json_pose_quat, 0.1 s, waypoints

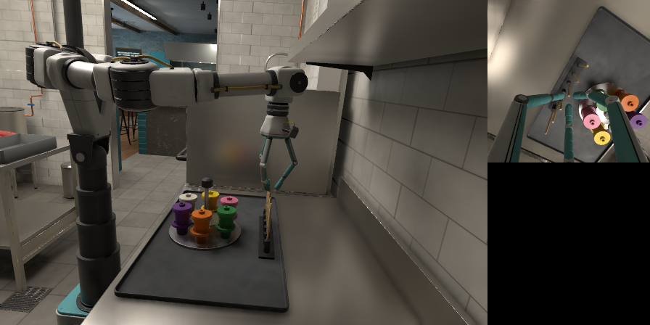R 675 -224 179, 0 0 -100, -100 -2 0, 21, tips 0 -17 199, 15 9 200, -15 9 199. Base. Camera 639 -1027 462, -6 96 -26, 100 8 6
{"arm": {"position": [0.675, -0.224, 0.179], "rotation": [0.000, -0.716, 0.698, -0.001], "gripper": 0.021, "thumb": [0.000, -0.017, 0.199], "index": [0.015, 0.009, 0.200], "middle": [-0.015, 0.009, 0.199]}, "base": [0.000, 0.000, 0.000]}

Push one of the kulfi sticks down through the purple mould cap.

{"arm": {"position": [0.675, -0.224, 0.141], "rotation": [0.000, -0.713, 0.701, 0.002], "gripper": 0.007, "thumb": [0.000, -0.010, 0.199], "index": [0.007, 0.005, 0.200], "middle": [-0.008, 0.005, 0.199]}}
